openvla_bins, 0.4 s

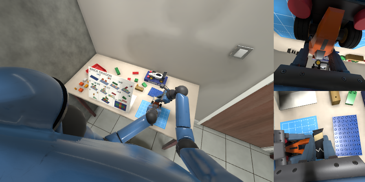R 164 64 850, -50 27 82, 40 -77 50, 24. L 149 128 872, 28 -16 95, -92 -33 22, 52. Base. Camera 838, 0 -55 -83

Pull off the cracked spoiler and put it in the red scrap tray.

128 127 127 128 128 128 2 129 126 126 130 129 129 114 128 128 128
